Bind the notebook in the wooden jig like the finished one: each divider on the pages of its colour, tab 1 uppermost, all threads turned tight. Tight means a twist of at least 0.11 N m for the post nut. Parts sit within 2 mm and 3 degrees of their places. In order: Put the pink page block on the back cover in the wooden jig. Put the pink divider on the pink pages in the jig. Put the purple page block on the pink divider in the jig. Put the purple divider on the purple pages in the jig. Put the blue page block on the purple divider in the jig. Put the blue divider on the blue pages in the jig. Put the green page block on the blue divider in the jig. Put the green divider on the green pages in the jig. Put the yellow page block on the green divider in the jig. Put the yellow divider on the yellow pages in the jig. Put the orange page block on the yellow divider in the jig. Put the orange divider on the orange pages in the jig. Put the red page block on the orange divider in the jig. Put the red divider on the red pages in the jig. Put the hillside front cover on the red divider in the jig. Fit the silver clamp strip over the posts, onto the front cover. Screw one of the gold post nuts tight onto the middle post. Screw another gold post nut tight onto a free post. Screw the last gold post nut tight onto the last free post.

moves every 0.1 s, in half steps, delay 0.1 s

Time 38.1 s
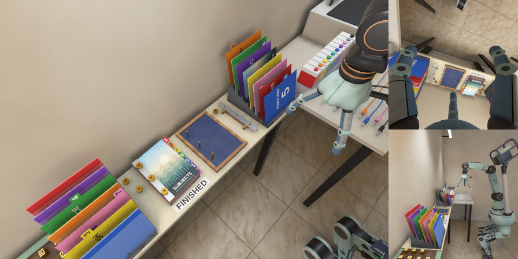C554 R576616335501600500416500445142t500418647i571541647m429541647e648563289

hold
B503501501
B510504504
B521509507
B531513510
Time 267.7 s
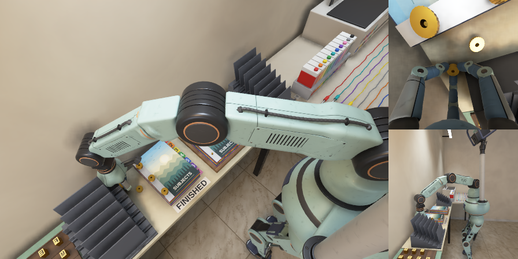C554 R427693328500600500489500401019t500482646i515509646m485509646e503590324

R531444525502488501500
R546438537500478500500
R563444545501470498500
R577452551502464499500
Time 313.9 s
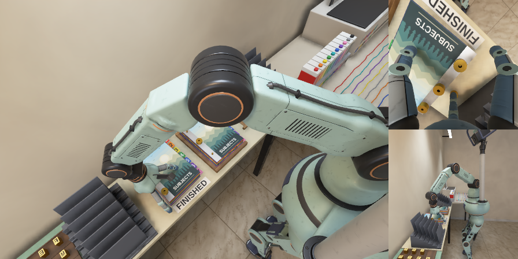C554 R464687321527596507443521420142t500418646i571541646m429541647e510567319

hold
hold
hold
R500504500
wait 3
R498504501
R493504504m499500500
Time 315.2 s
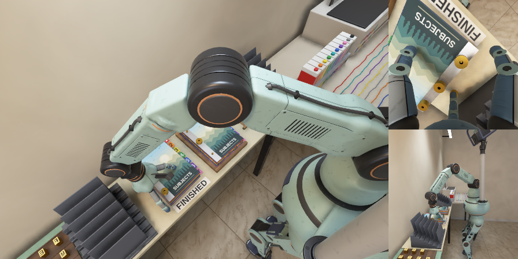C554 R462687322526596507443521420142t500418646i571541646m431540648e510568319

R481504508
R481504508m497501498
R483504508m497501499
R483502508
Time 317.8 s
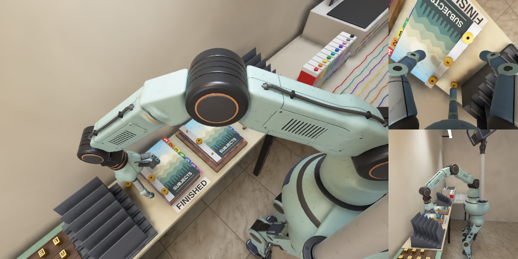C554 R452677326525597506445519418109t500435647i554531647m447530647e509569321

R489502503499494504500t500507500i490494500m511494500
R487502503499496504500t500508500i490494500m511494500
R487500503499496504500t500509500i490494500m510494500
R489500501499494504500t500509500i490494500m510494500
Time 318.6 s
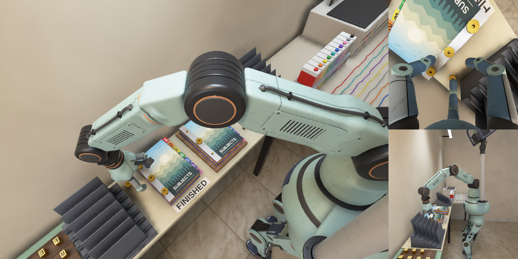C554 R446678327519598506451515414058t500455647i529517647m472516647e509571321

R489502503497494503500t500513500i495497500m504497500
R489502501497494503500t500513500i496498500m503498500
R489502501499496504500t500502499i497498499m503499499
R487502501499496504500t500503498i492496497m507496497
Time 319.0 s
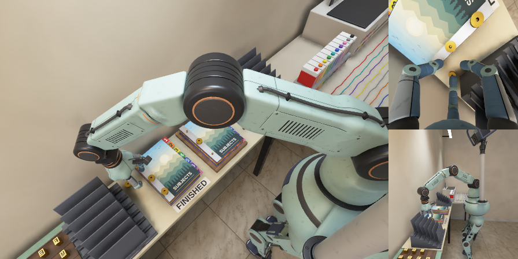C554 R444678327516599505454512412034t500472647i520512647m480511647e508572322

R487502501499494504500t500503499i498499499m502499499
R487502503499494504500t500508499i495497498m504497498
R487502503499496504500t500509498i493496497m507496497
R489502501499496504500t500509497i491495496m509495496
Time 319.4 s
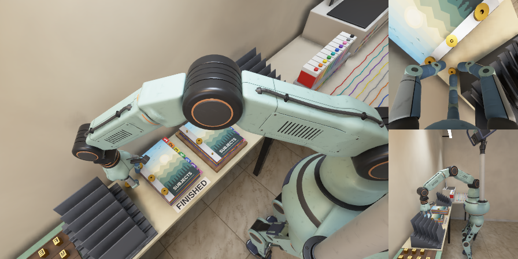C554 R441679328513599505457510410024t500476646i516509645m484509645e508573322

R489502501499494504500t500498502i506503503m494503503
R489502501499494504500i509505504
R487502501497496503500
R487504501497496503500m497502501
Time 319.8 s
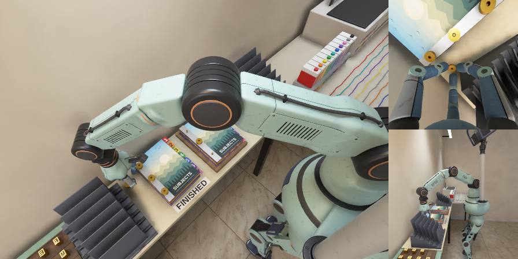C554 R438679328510599505461508408022t500479646i515509646m484509645e507574322

R489504501499494504500
R489504501498494506500
R489504501498494506500
R489506501499494504500
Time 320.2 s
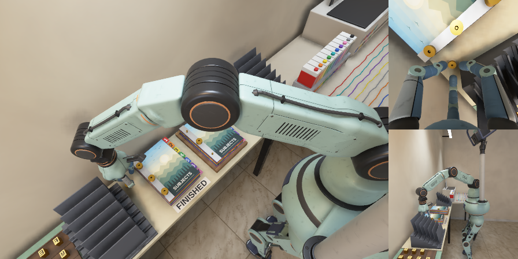C554 R435680328507600503464506407028t500478647i519511647m481511647e507575323

R489508501499496504500
R490508499497496503500
R492508500497494503500
R494510500499494504500
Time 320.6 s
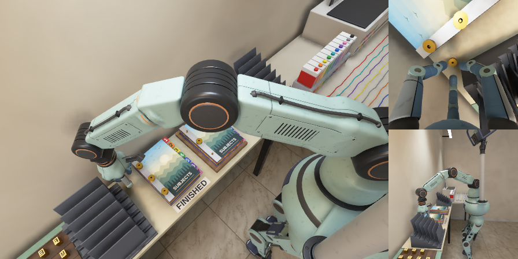C554 R433681328505600502467504406028t500478647i519511647m481511647e507577323

R494510500498496506500
R496510501497496503500
R496508501497496503500
R496506501
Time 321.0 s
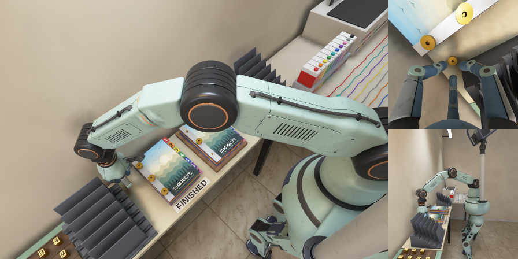C554 R432684328501600501471501404028t500478647i519511647m481511647e506578324

R498504499499498502500
R500502500
hold
hold
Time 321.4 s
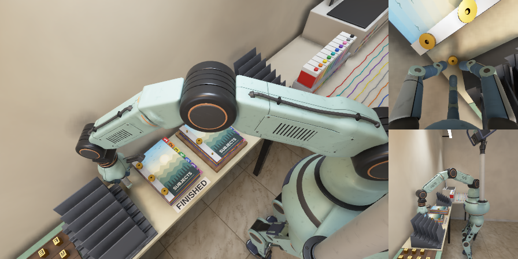C554 R431685328500600500473500404028t500478647i519511647m481511647e506578324

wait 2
R500512500
R500526500
R501540502
R501544502
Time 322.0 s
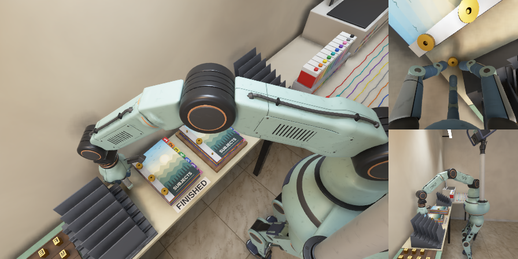C554 R431687328500600500473500404028t500478647i519511647m481511647e506580324

R502536501500502500500
R500522500
hold
hold
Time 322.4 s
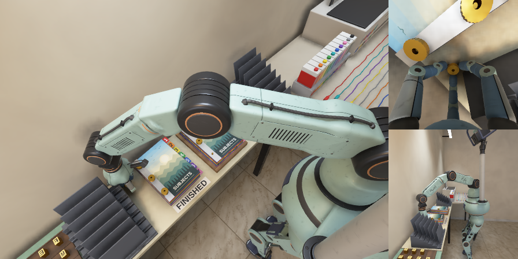C554 R432695329500600500472500404028t500478647i519511647m481511647e504585324

R500500500
hold
Rt500506500i496498500m504498500
hold
Rt500506500i496497500m504498500
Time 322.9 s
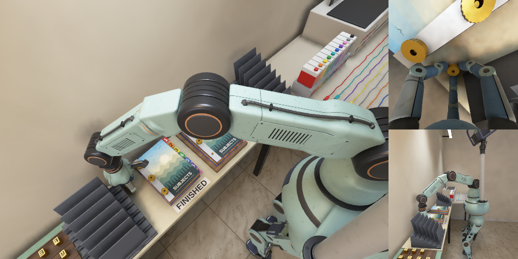C554 R432695329500600500472500404023t500481647i517510647m483510647e504585324

Rt500501500i495497500m501500500
Rt500504498i496498498m504497498
Rt500507496i492496495m508495495
R500500500t500505498i495497497m506496497
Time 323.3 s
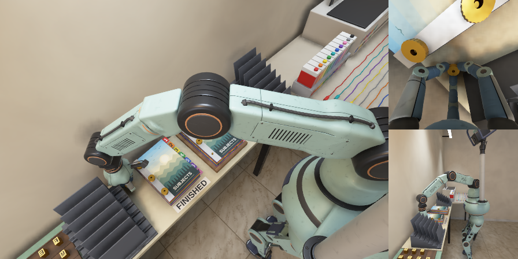C554 R432695329500600500472500404020t500483647i515509647m484509647e504585324

R500492500t500504498
R500484500m505497498
R501470502500498500500m506497498
R507456506500494500500
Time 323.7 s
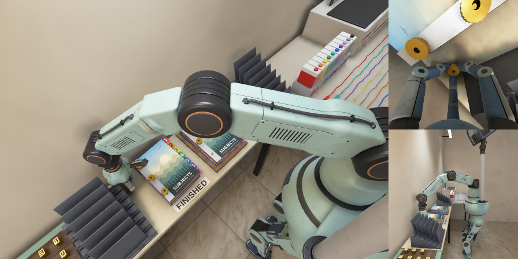C554 R431694329500600500472500404019t500483647i515509647m484509646e505584324

R519444513500486500500t500505498i494496497
R534438521501478498500m506497497
R552440530501468498500
R570450533500460500500m507496497
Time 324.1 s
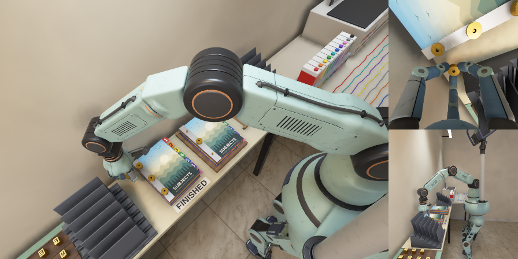C554 R437681332500600500485500401019t500483647i515509647m485509647e509572326

R586464535500454500500t500506498i493496497
R595476533501452498500i492496496
R600484530501452498500m507496496
R600488528500452500500
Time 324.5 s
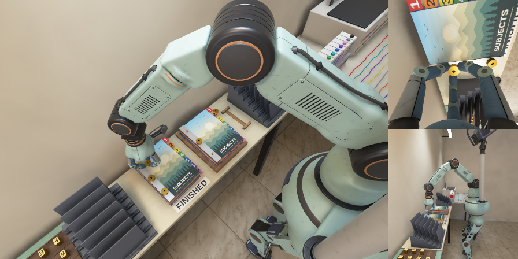C554 R456673340500600500519500402019t500484647i515509646m485509647e519554330

R603492527500452500500i493495496
R603494525501454498500
R604498523502454499500
R604500521502452499500
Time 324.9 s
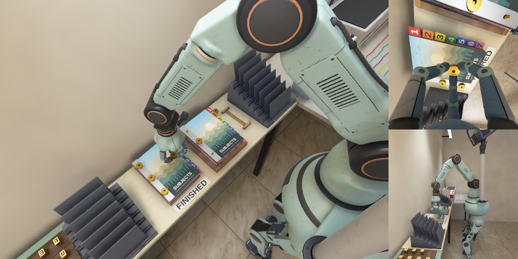C554 R478672346499600500552500415019t500483647i515509646m485509646e531542334

R602506521501454498500
R596512519501456498500
R585518516501462498500
R569522512501470498500
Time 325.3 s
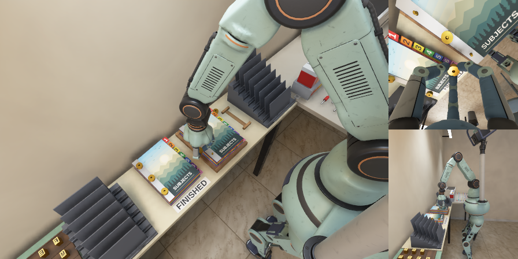C554 R498673350499600500575501434019t500483647i515509646m485509646e540535337

R547520508502480499500
R528516505502488499500
R512510501501494498500
hold
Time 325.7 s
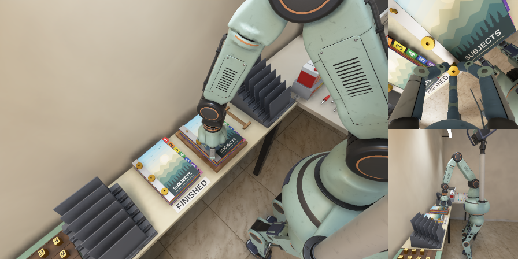C554 R509678352500600500586501448019t500483647i515509646m485509646e542534340

R500500500
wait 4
R498500501
Rt500506497m507497498
hold
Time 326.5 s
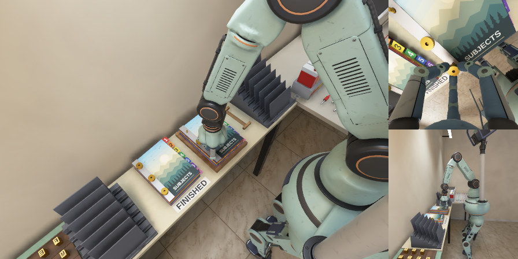C554 R509678352500600500586500449019t500483647i515509646m485509646e541535340

hold
R500502500
R500506500
R498508501
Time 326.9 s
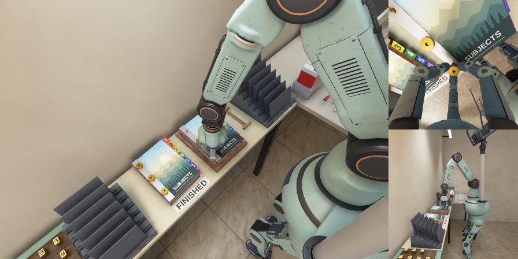C554 R509678352500600500586500449019t500484646i515509646m485509647e541535340

R498510501
R500510500
R500508500
R500506500
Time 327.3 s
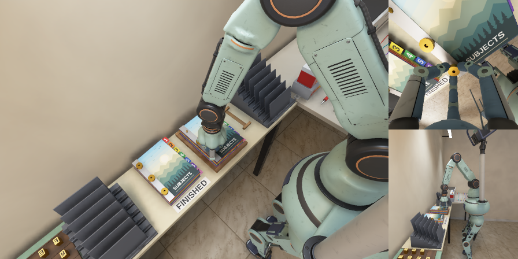C554 R509680352500600500586500449018t500484646i515509646m485509647e540536341

R500506500500508500500
R499502502499546502500
R499500502499588502500i492496497m507495496
R500500500500608500500
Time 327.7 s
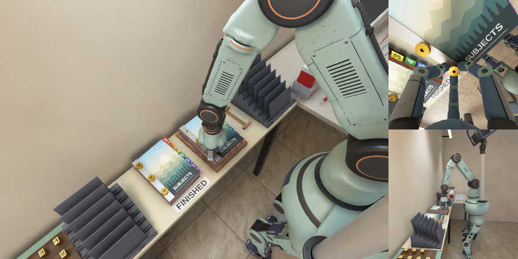C554 R509681352500600500571500430019t500484646i516509646m485510647e539537341

R500502500498610499500
R500502500498610499500
R500500500500610500500
R498500499500610500500
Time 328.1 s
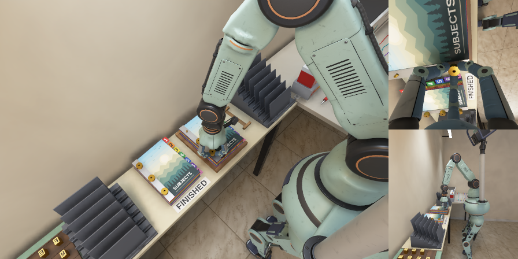C554 R509681352500600500496500400019t500484646i516509647m486510646e539537341

R498500499500612500500i491498496m505495497
R498500499500610500500
R498500499499610502500
R498500499499612502500
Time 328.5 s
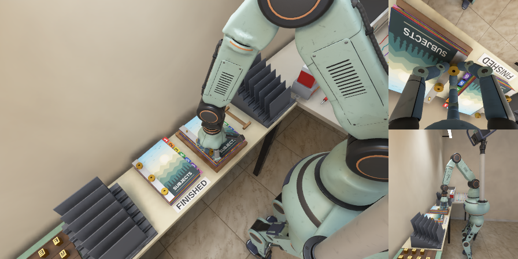C554 R509681352501600500431501428018t500483646i516509646m486509646e539537341

R498500501498610501500
R498500501498612499500
R498500501500610500500
R498500501499610502500
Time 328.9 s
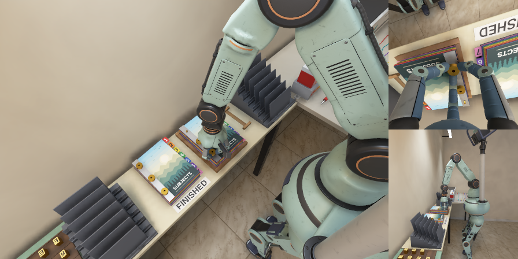C554 R509681352501600500401501514019t500483647i516509646m485508646e539537341

R498500501499610502500
R498500501500612500500
R498500501500612500500
R498500501499612502500
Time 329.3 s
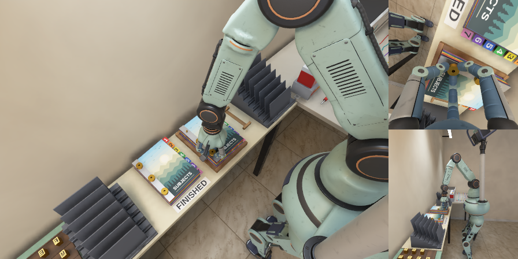C554 R509681352501600500443500582019t500483647i515509646m485508646e539537341

R498500501499612502500
R497500503499610502500
R497500503500612500500
R498500501500612500500i493497497m508498497
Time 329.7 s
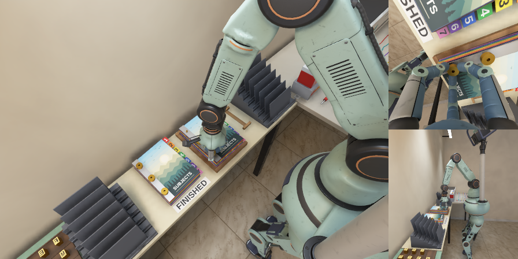C554 R509681352500600500523500597019t500483647i514509646m484508646e539537341

R499500502499612502500
R499500502499612502500
R499500502500610500500
R499500502500612500500
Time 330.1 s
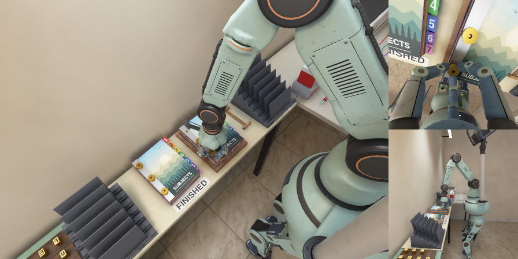C554 R509681352500600500582500557019t500483647i515509646m484509646e539537341

R499500502500604500500
R499500502500564500500
R499500502500522500500
hold
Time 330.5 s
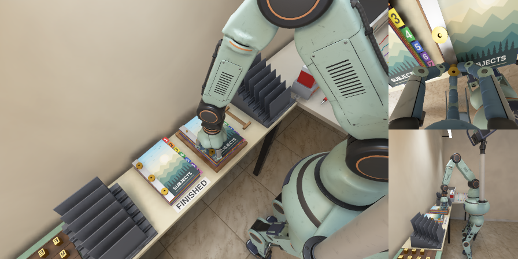C554 R509681352500600500600500490019t500484646i515509646m485509646e539537341

hold
R500500500500454500500t500503499i497498499m504498499
R500500500500406500500t500499500i500499500m501500500
R499500502500388500500t500498500i502500500m499502500
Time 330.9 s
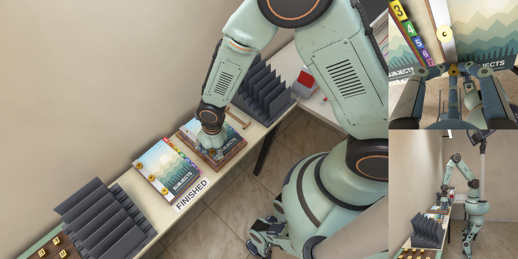C554 R509681352500600500600500502019t500484646i515510646m484509647e539537341

R499500502502388501500t500496500i503501500m497503500
R500500500502388501500
R500498500500388500500
R500498500500388500500t500499500m500500499
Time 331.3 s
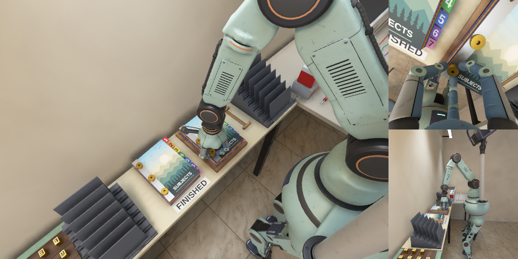C554 R509681352500600500556500583026t500479647i517511646m481511647e539537341

R500500500500390500500t500499500i501500500m500499500
R500500500501390498500
R500500500501388498500
R500500500500388500500
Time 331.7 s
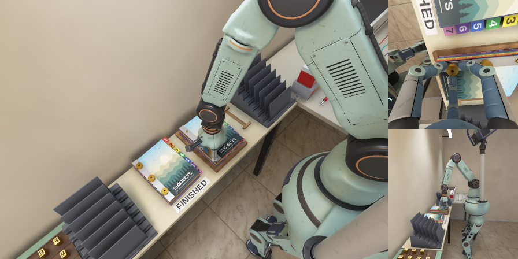C554 R509681352500600500477500597027t500478647i518511646m481511647e539537341

R502500501500388500500
R502500501502390501500
R500500500502390501500
R498498499500388500500
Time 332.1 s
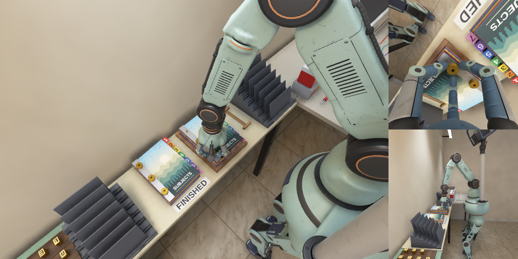C554 R509681352500600500412500548027t500478647i518511647m481511647e539537341

R498498499501390498500
R500500500502388499500
R500500500500388500500
R500500500500390500500
